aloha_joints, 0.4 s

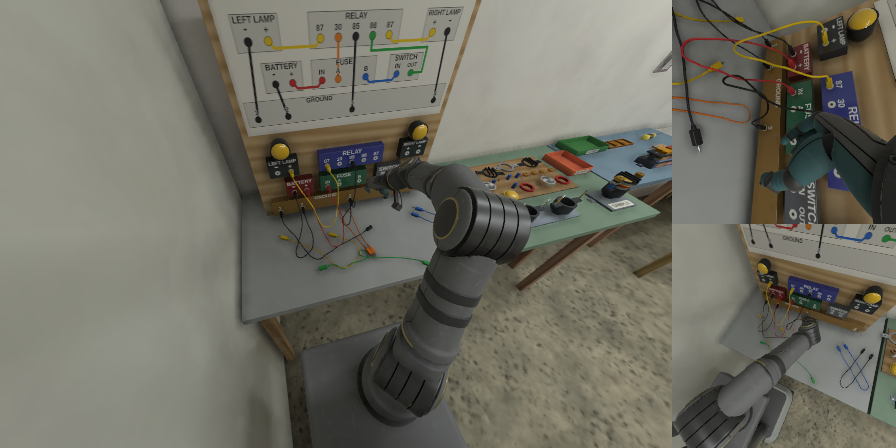R joints 49 24 28 99 37 28 -109, 563 -154 153, 34 -32 -89, 71 71 2, 31, tips 12 10 104, 13 69 106, 5 37 62. Torso joints 518. Base. Head -15 48. Camera 16 138 669, 65 -17 -74, -26 -97 0
[0.855, 0.415, 0.496, 1.724, 0.647, 0.490, -1.894, 0.38, 0.012, 0.010, 0.104, 0.013, 0.069, 0.106, 0.005, 0.037, 0.062, 0.518, 0.000, 0.000, 0.000, -0.260, 0.839]

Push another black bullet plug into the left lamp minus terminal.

[1.298, 0.621, 1.118, 2.163, 0.732, -0.373, -2.171, 0.38, 0.012, 0.009, 0.104, 0.013, 0.069, 0.106, 0.005, 0.037, 0.062, 0.518, 0.000, 0.000, 0.000, -0.259, 0.839]
